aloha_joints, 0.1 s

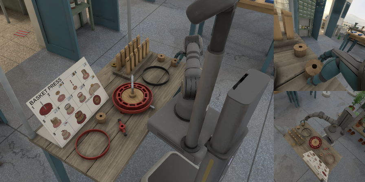R joints 51 68 -16 70 92 41 -70, 444 -437 41, 37 34 -86, 67 -74 0, 66, tips 13 1 105, 18 79 106, 3 81 106. Torso joints 589. Base. Camera -308 763 1108, 49 -52 -70, -73 -69 0
[0.888, 1.192, -0.284, 1.225, 1.613, 0.712, -1.216, 0.82, 0.013, 0.001, 0.105, 0.018, 0.079, 0.106, 0.003, 0.081, 0.106, 0.589, 0.000, 0.000, 0.000]

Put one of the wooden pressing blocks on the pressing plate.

[0.886, 1.220, -0.264, 1.218, 1.640, 0.690, -1.248, 0.79, 0.012, 0.001, 0.105, 0.018, 0.080, 0.106, 0.003, 0.079, 0.106, 0.589, 0.000, 0.000, 0.000]
